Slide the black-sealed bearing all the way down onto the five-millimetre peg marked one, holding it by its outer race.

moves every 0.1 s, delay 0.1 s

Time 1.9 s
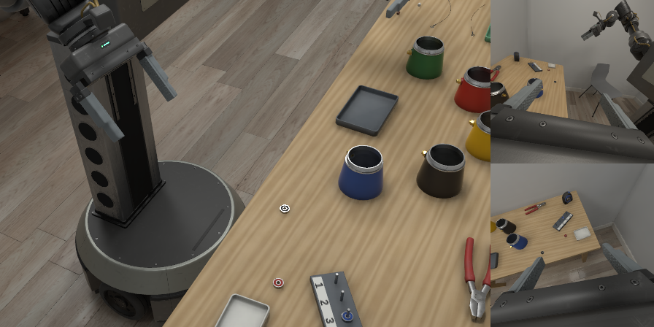C543 R463636423555573460445496416110e365580440 L560650533440517422421496561110e563650639

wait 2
R502503498500500499500
R504507496501500498500
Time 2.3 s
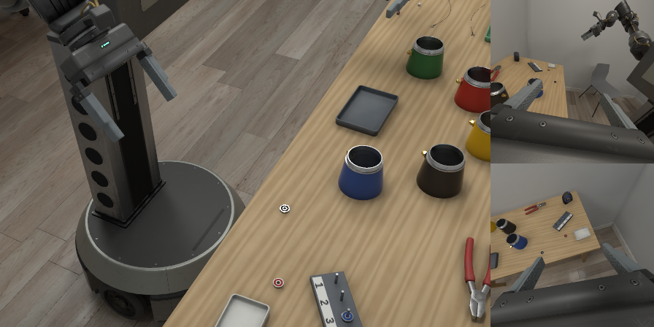C543 R463636423555573460445496416110e365580440 L560650533439517422421496561110e563649639

R507513492502499496500
R511519490502499494500e499532483
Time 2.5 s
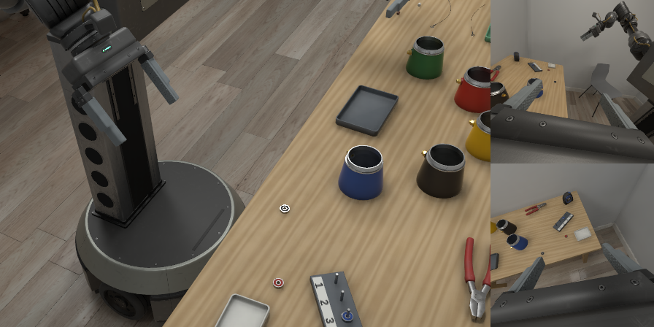C543 R464638422557572461445498416110e365581438 L560650533439517422421496561110e563650639

R514526489503498494500
R519532490503498493500
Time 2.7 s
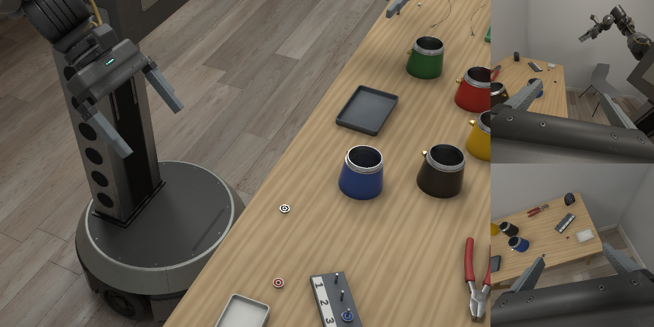C543 R466642420560571463446502416110e365588435 L560650533440517422421496561110e563650639

R524538492503498493500
R529543496502498494500e518559475
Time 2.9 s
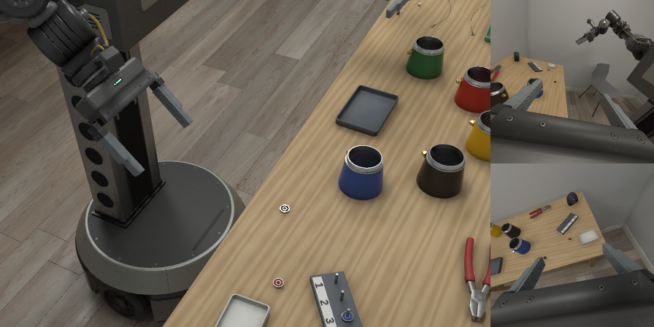C543 R470649418564569465448506415110e366597431 L560650533440517422421496561110e563649639

R533547501502497495500e525563476
R538550508501496496500
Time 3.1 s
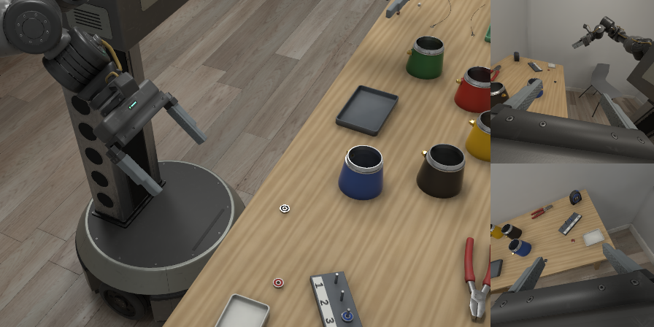C543 R476657417567567468449510414110e369608426 L560650533440517422421496561110e563649639

R541552515500495497500e536562483
R544551523499493499500e541559486
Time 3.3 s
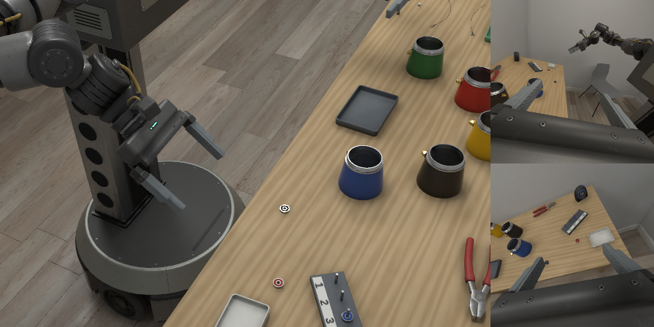C543 R484667418570565470452511413110e375621421 L560650533440517422421496561110e563650639

R545547529498492500500e546552491
R544543534497492500500e548549496
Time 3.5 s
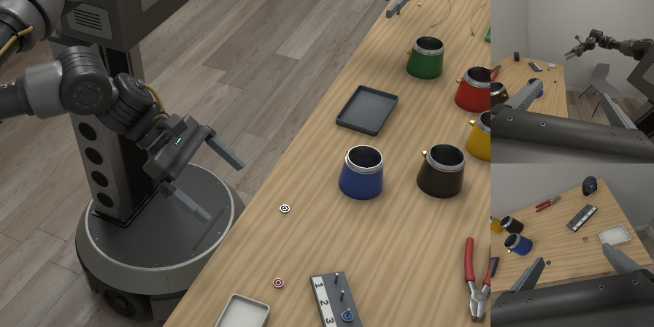C543 R493677423572565474457511410110e383633419 L560650533440517422421496561110e563650639

R541538537496492501500e549543499
R536532537495492501500e546535503
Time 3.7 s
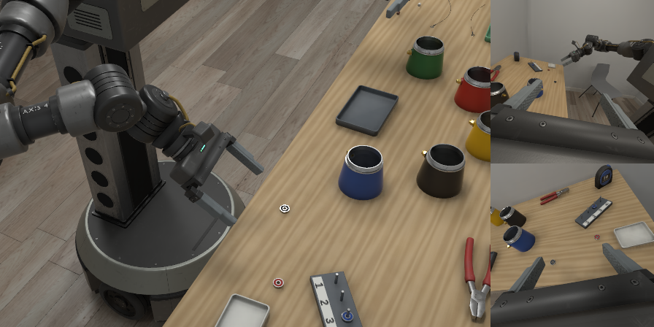C543 R501686430573564476462509408110e393643418 L560650533440517422421495561110e563650639

R531526536495492501500e541528505
R525520531495494501500e535521505
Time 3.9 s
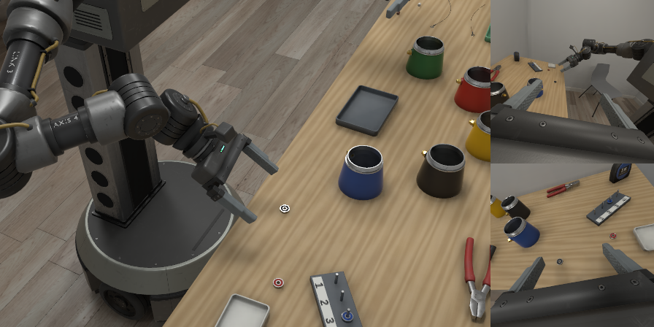C543 R509692437573564478467505406110e402650418 L560650533440517422421495561110e563650639

R519514525496495501500e528515504
R512509517497496501500
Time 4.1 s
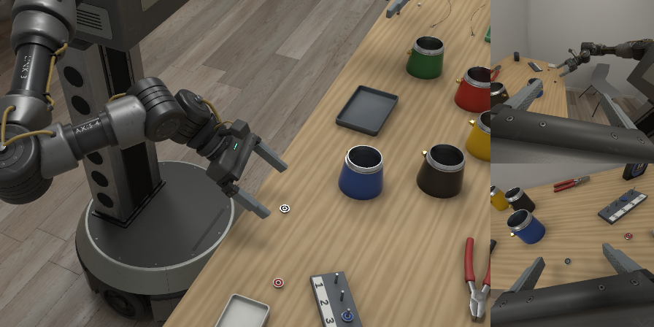C543 R513696443574564479471502404110e409655419 L560650533440517422421496561110e563649639

R506504508
R502501503
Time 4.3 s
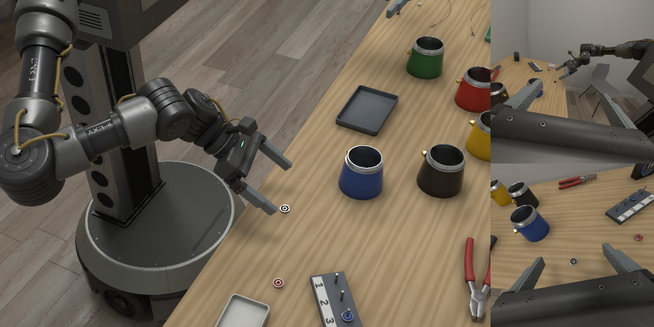C543 R516697446574564479473500404110e414657419 L560650533440517422421495561110e563650639

R500500501
hold
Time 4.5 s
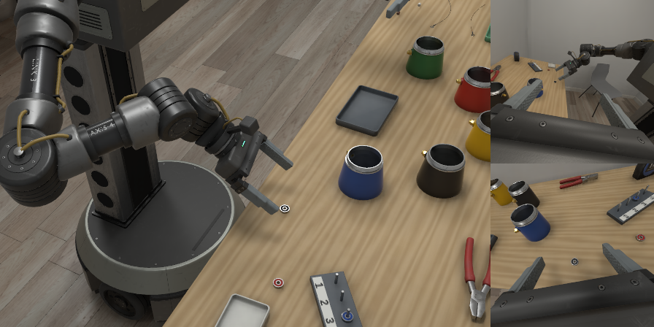C543 R516698446574564479473500404110e415658420 L560650533440517422421495561110e563650639

hold
R505515500500500500460
R508529500500500500460
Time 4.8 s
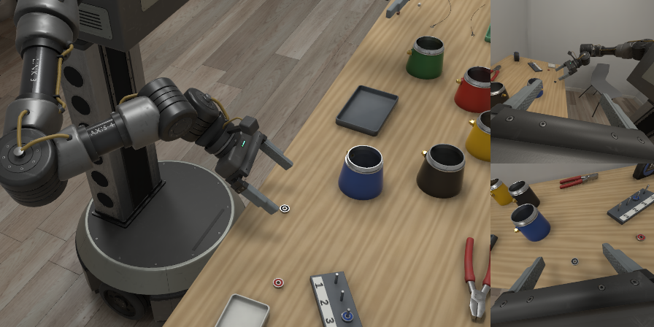C543 R516698446574564480473500404110e415658420 L560650533440517422421495561110e563650639

R507532500500500500460
R503524500
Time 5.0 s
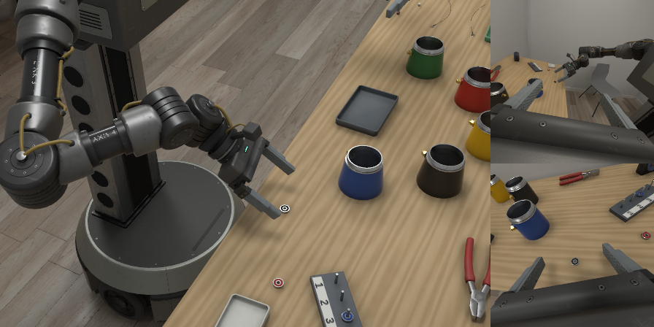C543 R518703447574565480473500404109e414662421 L560650533440517422421496561110e563650639

R501513501500500499460
R500505500500500499460
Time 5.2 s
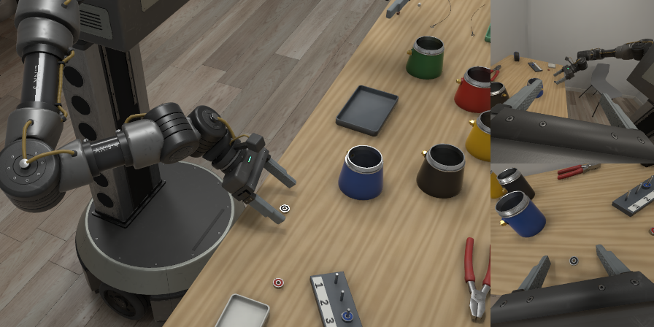C543 R518708446574565480473500404080e412666423 L560650533440517422421495561110e563649639

R500500500500500500464
hold
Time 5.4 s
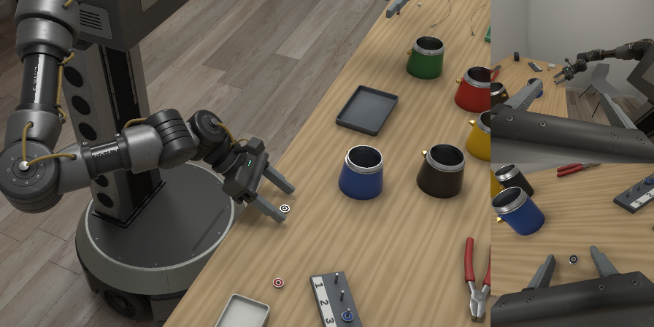C543 R518710447574564480473500404059e411667424 L560650533440517422421496561110e563649639

hold
hold
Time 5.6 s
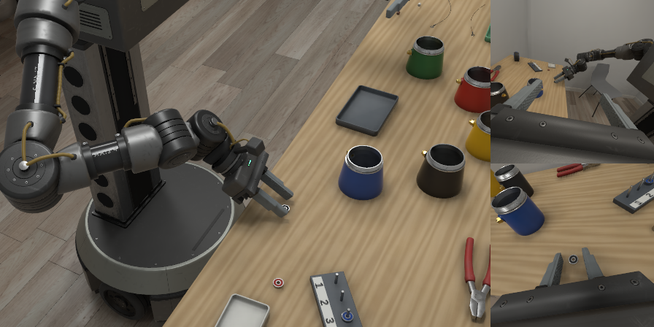C543 R518710446574564480473500404034e412666424 L560650533440517422421496561110e563649639

R500502500
R500505499
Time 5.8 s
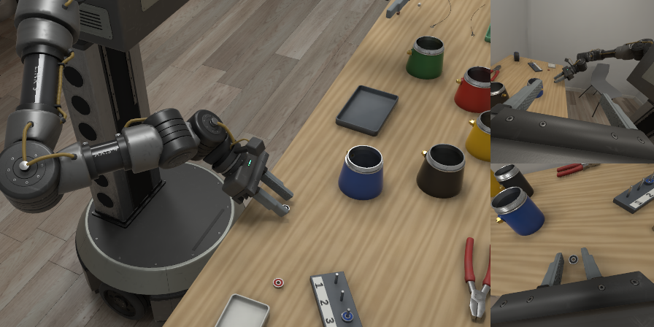C543 R518710446574564480473500404034e412666424 L560650533439517422421496561110e563650639

R500506499
R500505500
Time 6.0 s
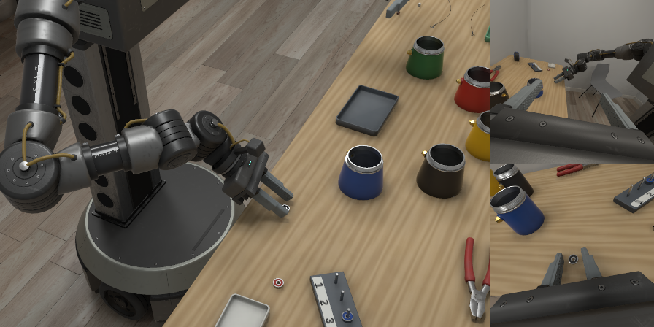C543 R518710446574564480473500404034e411667424 L560650533439517422421496561110e563650639

hold
hold
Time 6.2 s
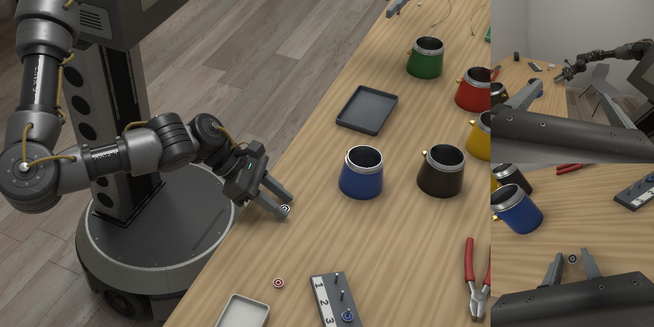C543 R519711446574564480473500404034e411668424 L560650533440517422421495561110e563650639

hold
R500500500500500500466
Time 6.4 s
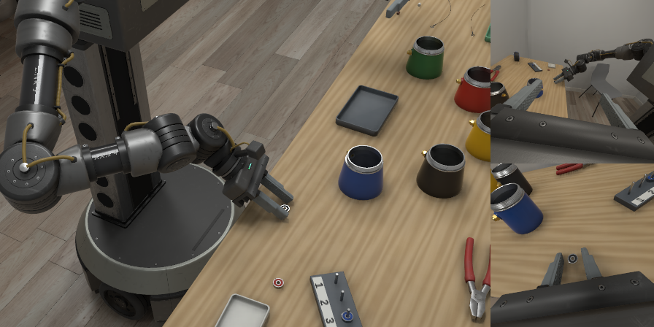C543 R519711446574564480473500404034e411668424 L560650533440517422421496561110e563649639

hold
hold
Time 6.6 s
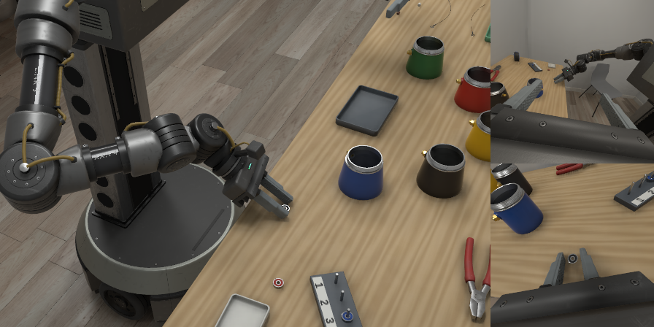C543 R519711446574564480473500404021e411668424 L560650533440517422421496561110e563650639

hold
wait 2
R500492499
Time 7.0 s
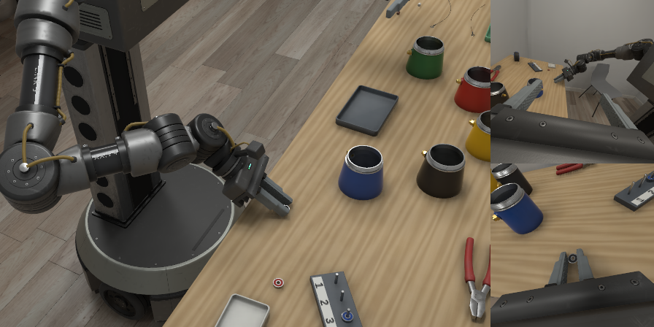C543 R518711446574564480473500404018e411668424 L560650533440517422421496561110e563650639

R501483497500501500500
R503471490500504500500
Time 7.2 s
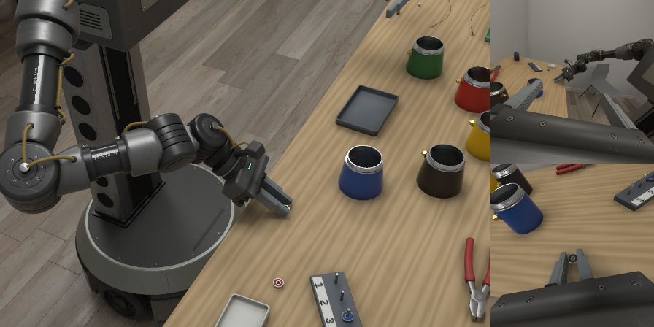C543 R519711446574564480473500404018e411667424 L560650533440517422421495561110e563650639

R506466483500506500500
R511468469500509500500
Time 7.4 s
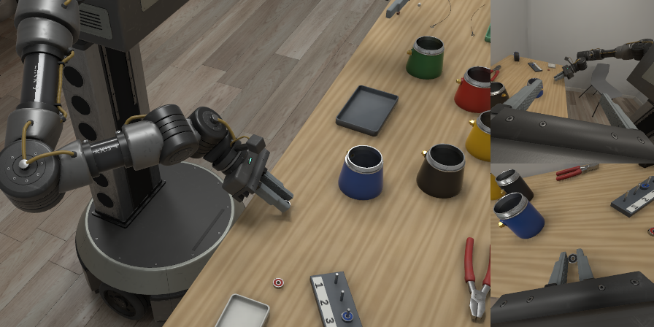C543 R519706445574564478472500404018e413664423 L560650533440517422421496561110e563650639

R514477459500510501500
R516488451500510501500
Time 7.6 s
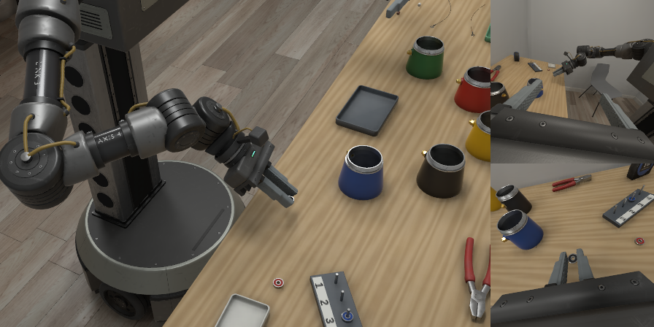C543 R521699440572564474466500406018e417660421 L560650533440517422421496561110e563650639

R517495448500510500500
R518500448500510499500
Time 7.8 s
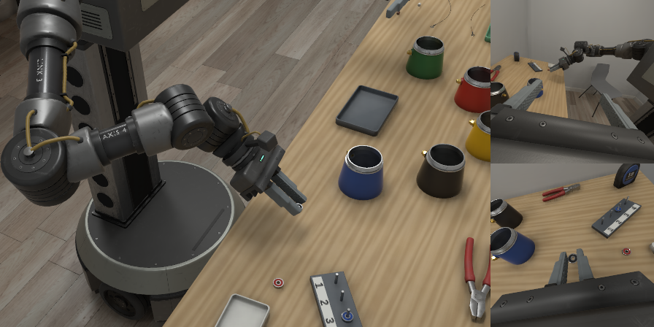C543 R524696430570565469460500408018e420658420 L560650533440517422421496561110e563650639

R517501450500509499500
R515505456499508500500
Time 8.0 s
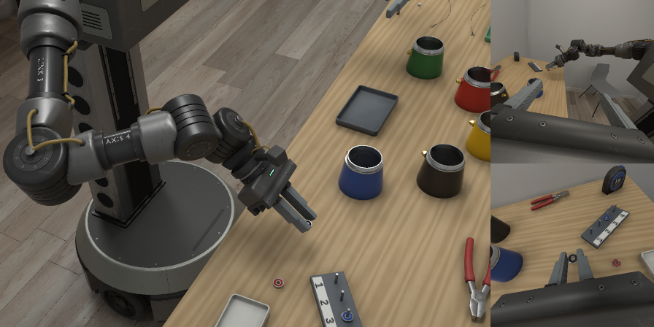C543 R527696420568565465454500411018e421657420 L560650533440517422421496561110e563650639

R512507464499506500500
R507509477
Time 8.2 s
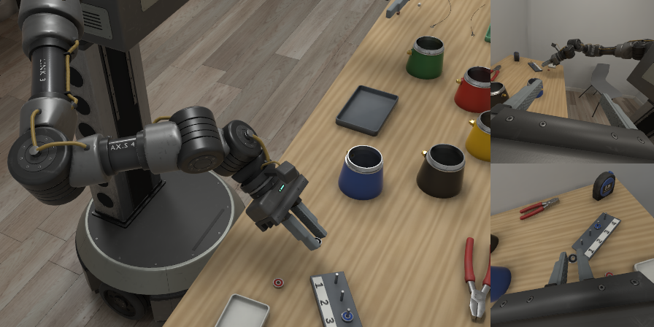C543 R531697411566565461449500414018e423657420 L560650533440517422421496561110e563650639

R504509488
R501506496
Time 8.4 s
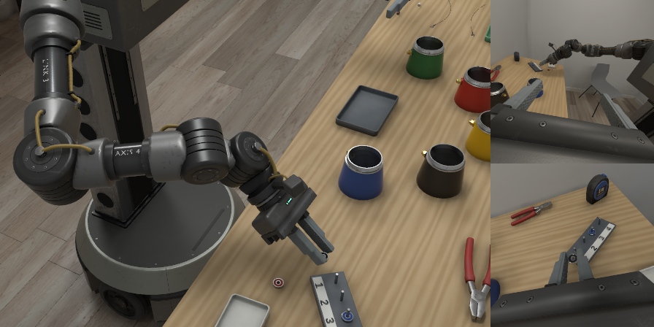C543 R532698405565565459447500415018e424658421 L560650533440517422421495561110e563650639

hold
hold
